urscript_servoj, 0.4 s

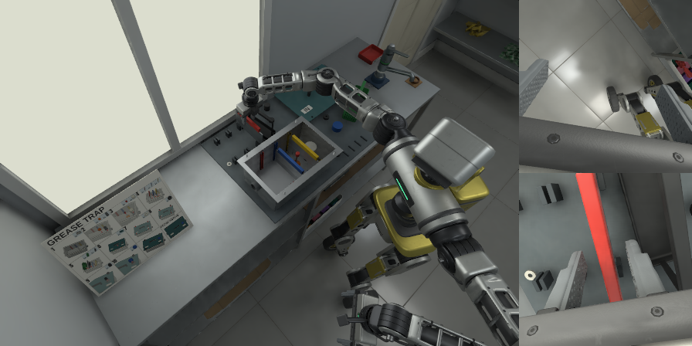R joints 91 67 -99 58 90 -79 53, 472 -576 143, 5 -9 -99, -88 -47 0, 41. L joints -14 112 20 124 110 -64 14, 382 291 263, 24 -19 -95, -43 -90 7, 110. Torso joints 471. Base. Camera 647 329 1219, -13 -50 -86, -97 23 1
servoj([1.5814, 1.1742, -1.7244, 1.0098, 1.5694, -1.3863, 0.9201]) # right
rq_move(159) # right
servoj([-0.2468, 1.9490, 0.3505, 2.1612, 1.9191, -1.1217, 0.2450]) # left
rq_move(0) # left
set_torso([0.471])
set_base([0.000, 0.000, 0.0000])

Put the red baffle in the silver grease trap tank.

servoj([1.5741, 1.1714, -1.7236, 1.0052, 1.5710, -1.3796, 0.9265]) # right
